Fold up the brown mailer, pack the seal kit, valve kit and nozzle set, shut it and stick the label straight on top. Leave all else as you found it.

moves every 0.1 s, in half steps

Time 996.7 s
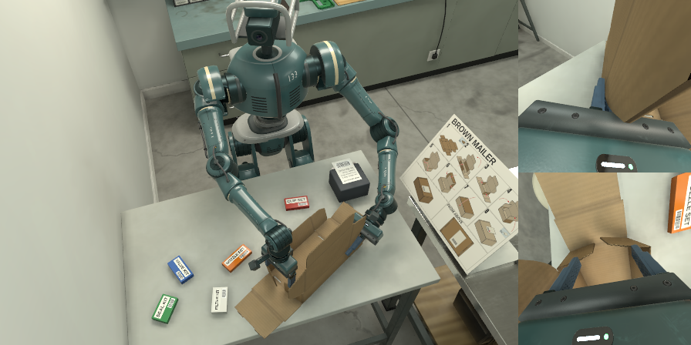C550 R495802399499600500433499574092e454741461 L549807418431538438433500574003e598772525

hold
R502506495499496498496
R503506492499492498491
R506508490499492498500
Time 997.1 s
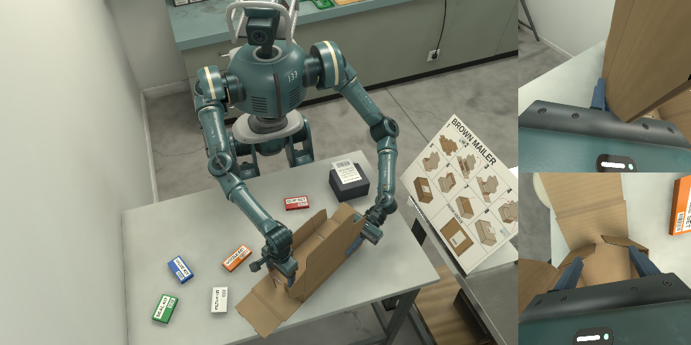C550 R495802398499600500431499572083e456741461 L549807418431538438433500574003e598772525

R507510487499494498494
R506512490
R505510493
R504510496
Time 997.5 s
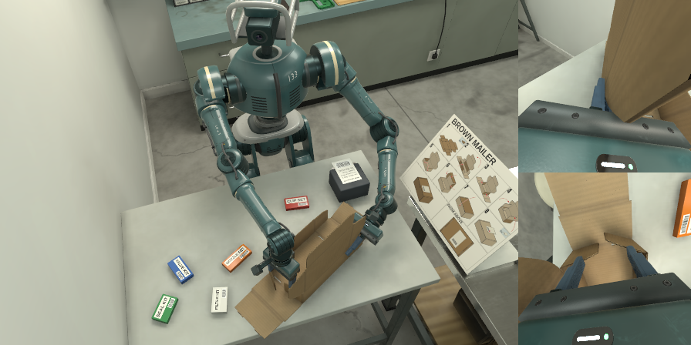C550 R496803396499600500429499571077e463739462 L549807418431538438433500574003e598772525

R504512498
R509512504500502500500
R514514511499506498500
R522514516501506497500
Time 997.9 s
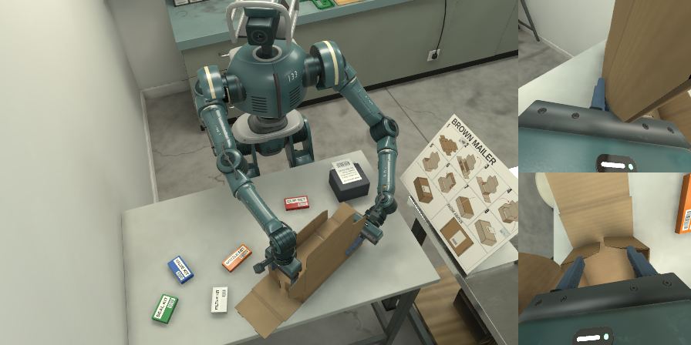C550 R498803397499600499431500572077e462739462 L549807418431538438433500574003e598772525

R517516516502508499500
R516518514501508497500
R511518512501506497500
R507520510
